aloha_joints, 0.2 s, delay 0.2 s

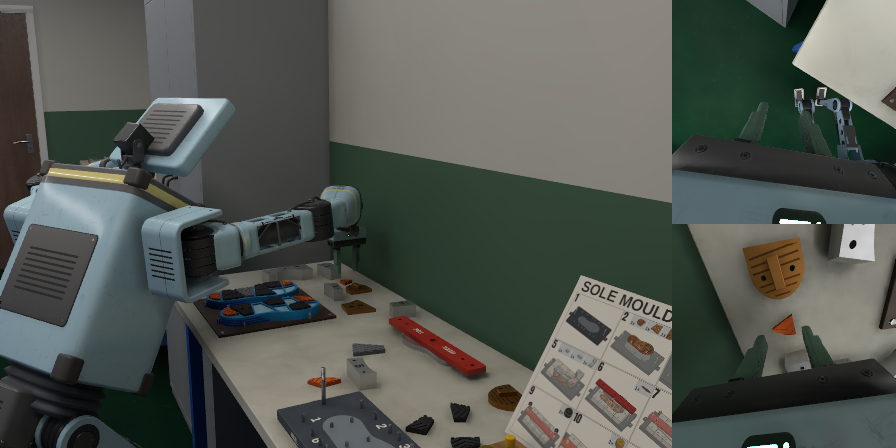R joints 125 21 -96 43 96 -90 -39, 688 -259 41, -1 0 -100, -87 49 1, 49. L joints 135 62 -84 134 108 -98 -123, 362 250 124, 0 0 -100, -28 -96 0, 44. Torso joints 356. Base. Camera -918 -1251 584, 82 53 -21, 54 -84 -1
[2.364, 1.088, -1.475, 2.339, 1.883, -1.712, -2.147, 0.40, 2.177, 0.373, -1.683, 0.759, 1.680, -1.569, -0.677, 0.44, 0.356, 0.000, 0.000, 0.000]

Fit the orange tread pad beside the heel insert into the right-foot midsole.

[2.364, 1.088, -1.474, 2.339, 1.884, -1.712, -2.147, 0.40, 2.138, 0.371, -1.679, 0.754, 1.662, -1.535, -0.687, 0.44, 0.356, 0.000, 0.000, 0.000]
